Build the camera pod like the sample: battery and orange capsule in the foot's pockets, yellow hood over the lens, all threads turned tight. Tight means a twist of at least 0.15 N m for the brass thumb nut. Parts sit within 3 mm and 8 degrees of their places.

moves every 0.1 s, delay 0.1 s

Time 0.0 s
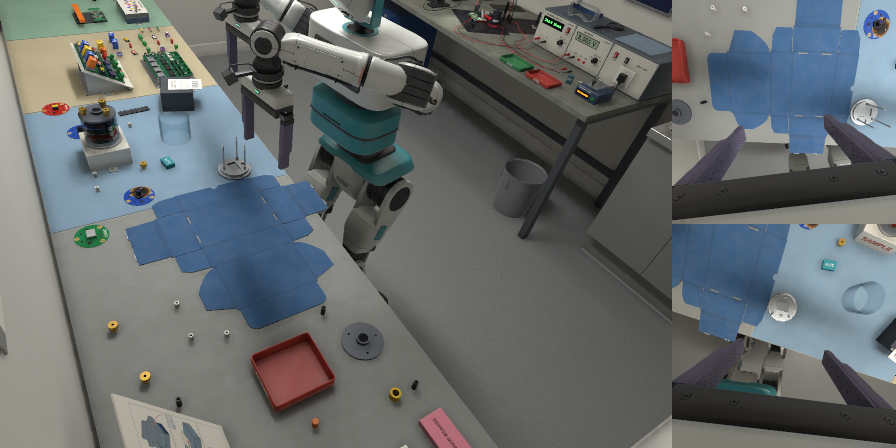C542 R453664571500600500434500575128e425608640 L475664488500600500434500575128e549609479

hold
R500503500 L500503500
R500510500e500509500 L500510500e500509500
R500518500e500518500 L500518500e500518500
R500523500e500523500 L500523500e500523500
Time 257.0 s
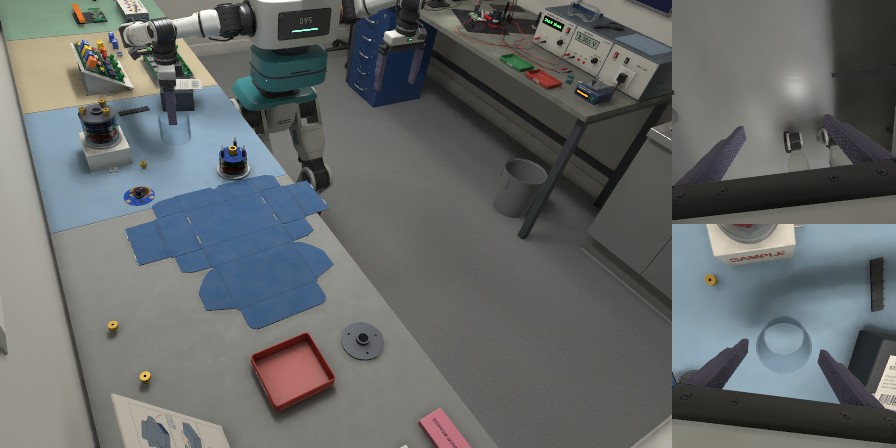C542 R391714595500600501475500597114e351676651 L567678619500600500414500449128e589622690

R500524500e502512508
R501517499e501507505
R500509500e500502504
hold
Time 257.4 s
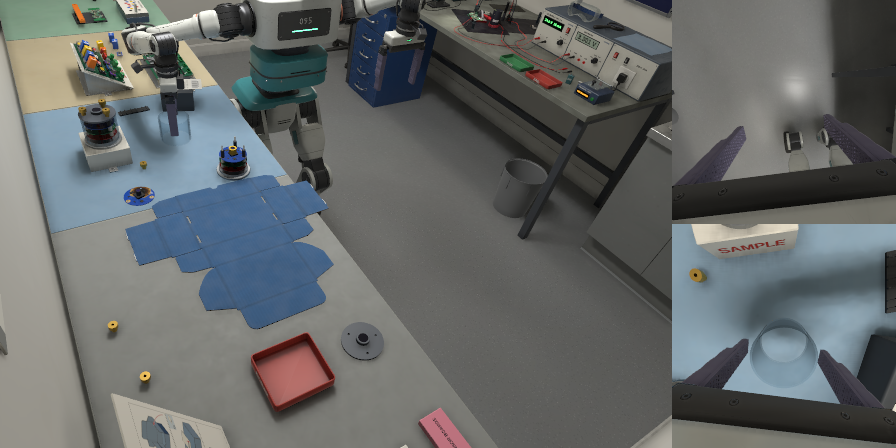C542 R391722595500600501475500597114e351680654 L567678619500600500414500449128e589622690

R500500500
R500500500500500501478
hold
R500500500500500500500
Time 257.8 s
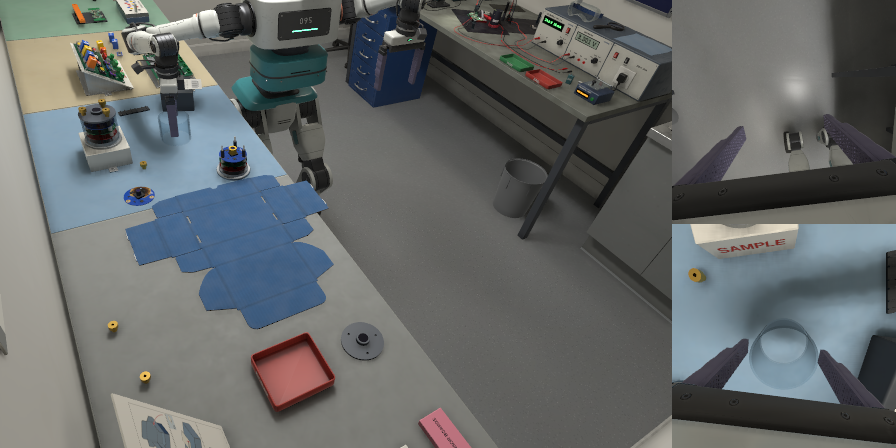C542 R391722596499600500475499597108e351679654 L567678619500600500414500449128e589622690

hold
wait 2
R500500500500500500496
Re497491503
Re496485503
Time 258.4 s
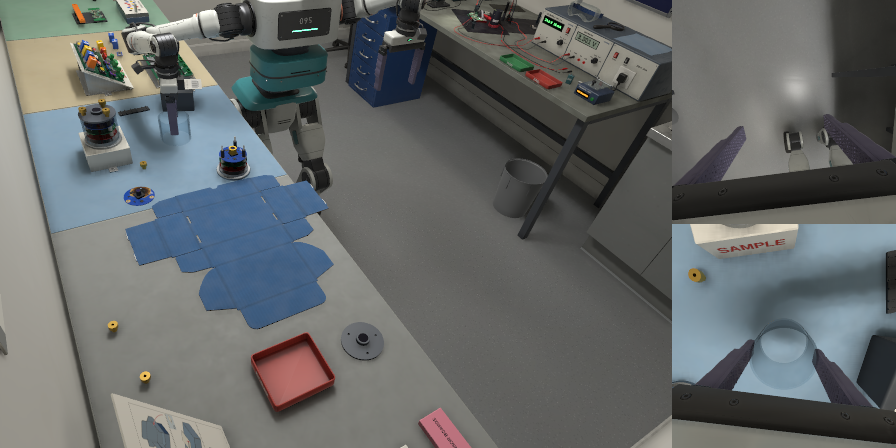C542 R391722596500600500475500597095e351678654 L567678619500600500414500449128e589622690

Re497487502
hold
hold
R500493500e501504497
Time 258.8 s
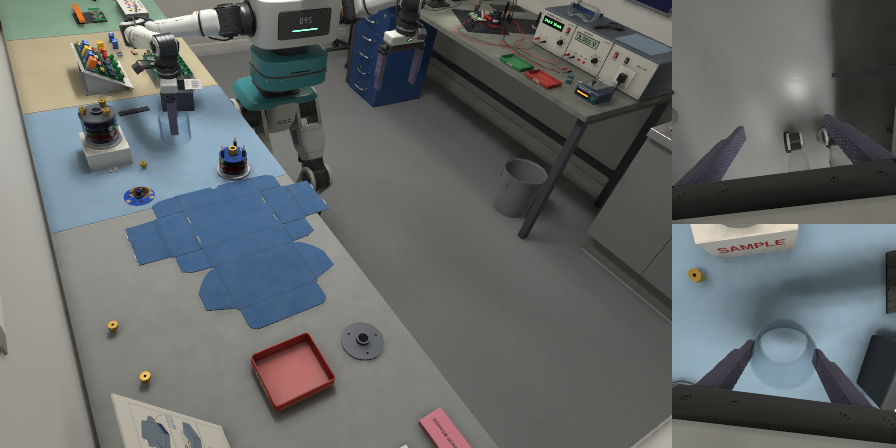C542 R391722596500600500475500597095e350674655 L567678619500600500414500449128e589622690

R501484500e502508493
R504471497
R507461494e500489476
R514459488500500500500e499473471
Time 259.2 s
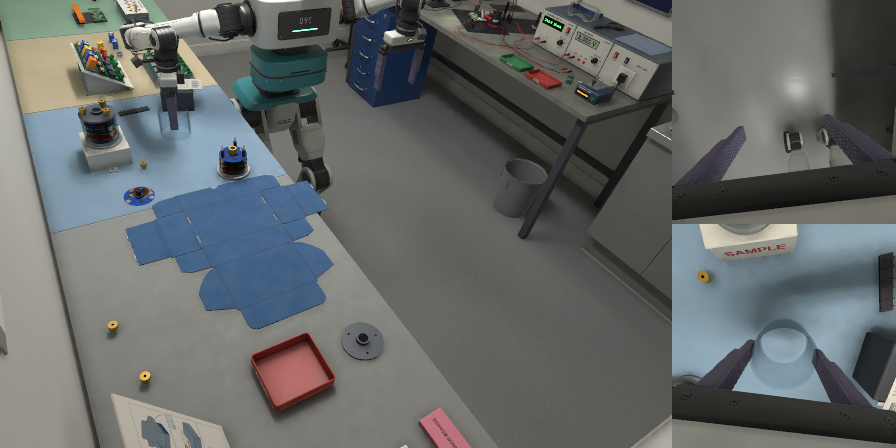C542 R392713595500600500475500597095e351674648 L567678619500600500414500449128e589622690

R523463482e503467463
R531469477e508471457
R535475474499500499500
R537479473500500499500
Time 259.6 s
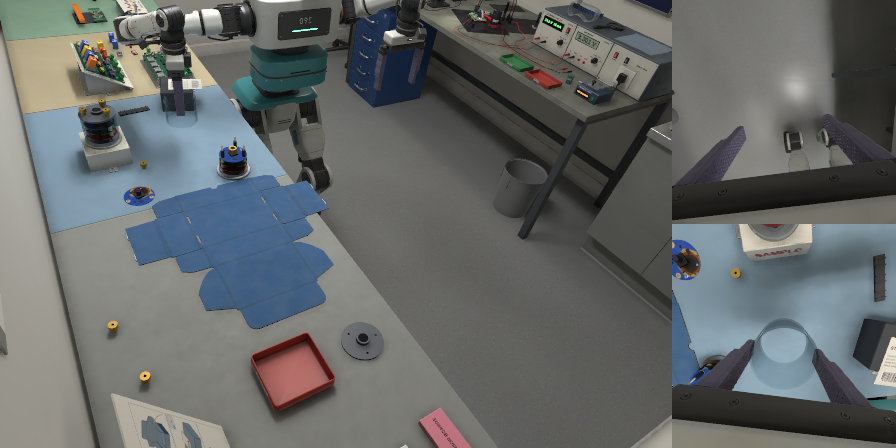C542 R403697587500600500475499597095e355661630 L567678619500600500414500449128e589622690

R538482472500500500500
R539486470
R539490470e526474467
R539493470e526470472
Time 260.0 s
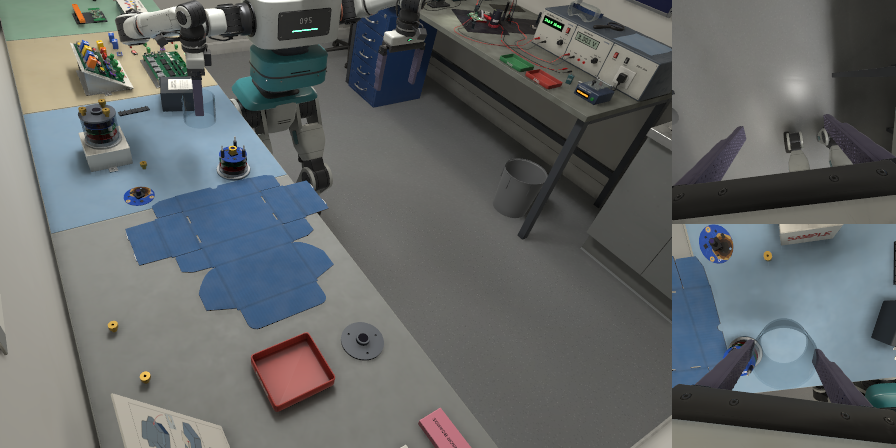C542 R421690575500600501475499597095e367651612 L567678619500600500414500449128e589622690

R539494469e528467476
R538500470e530468479
R535503473e529470484
R524506481e521479490
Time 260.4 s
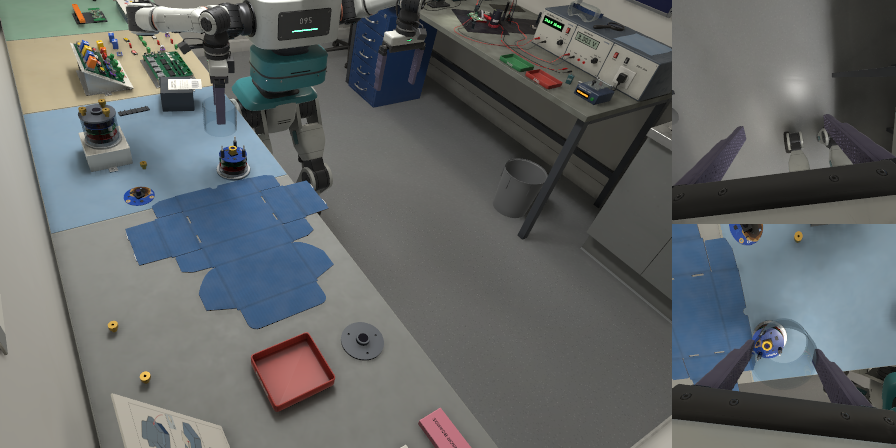C542 R438689562499600501475499597095e381637603 L567679619500600500414500449128e588622690

R513507489e511487496
R505506495e503494500
hold
hold
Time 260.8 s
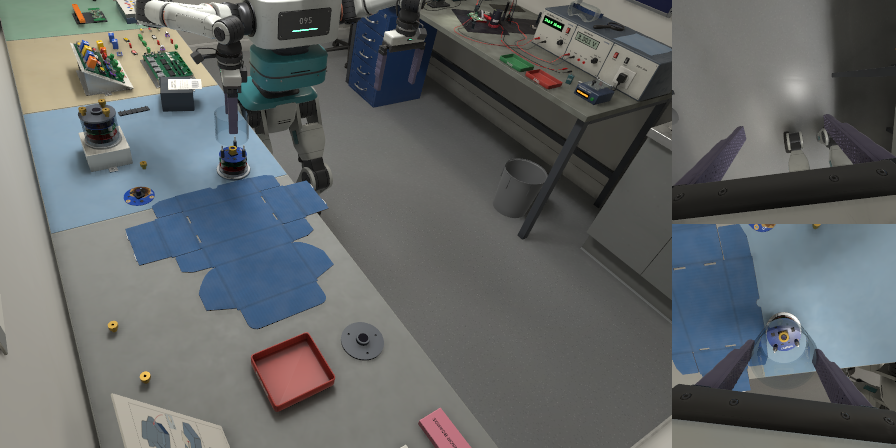C542 R444691558500600500475500597095e384633602 L567678619500600500414500449128e589622690

hold
R500506500
R500515501
R499526501
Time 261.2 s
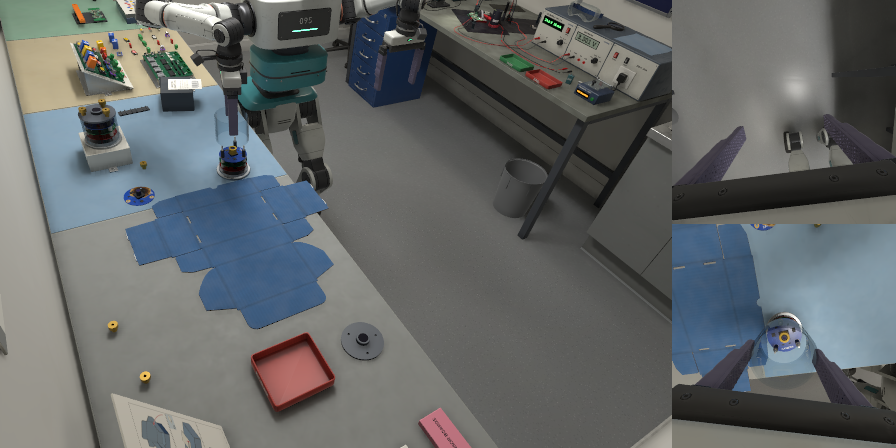C542 R444694558500600500475500597095e383634602 L567678619500600500414500449128e589622690

R499534500e497506500
R500538500e499505499
R501537500e500503499
R500531500e501501499
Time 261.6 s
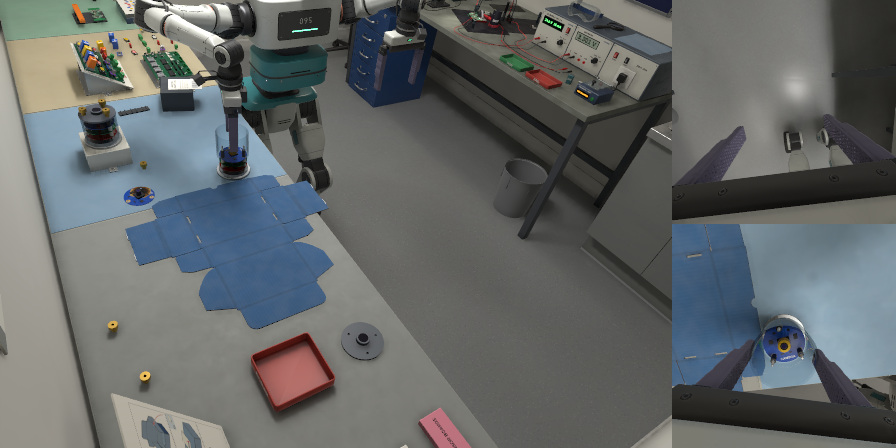C542 R444710558500600500475500597095e383636602 L567678619500600500414500449128e589622690

R500522500e501501499
R500514500
R500508500
R500505500
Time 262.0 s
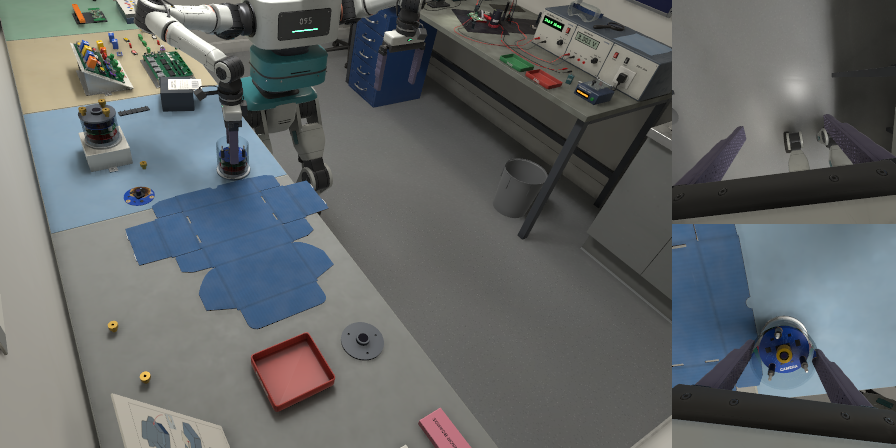C542 R444718558500600500475500597095e383637601 L567678619500600500414500449128e588622690

R500504501
hold
R499503500
hold
